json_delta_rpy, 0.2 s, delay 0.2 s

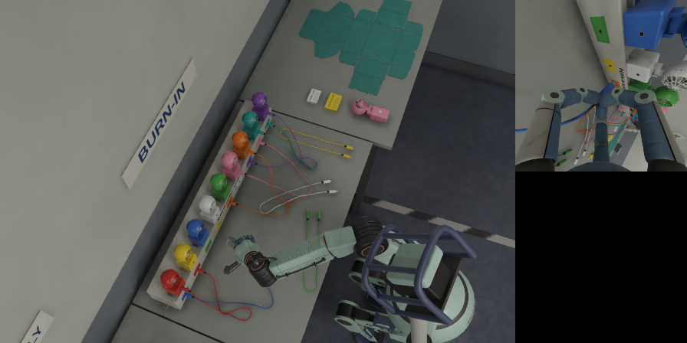R 611 164 113, 63 -43 -64, 25 -67 70, 1, tips 0 -10 133, 5 3 130, -8 6 133. Base. Camera 211 709 1868, 22 -42 -88, -92 -40 -4

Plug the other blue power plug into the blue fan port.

{"arm": {"position": {"x": 19.8, "y": 11.4, "z": 3.0}, "rotation": {"roll": -4.4, "pitch": 0.2, "yaw": 3.1}, "grip": 0.00}}
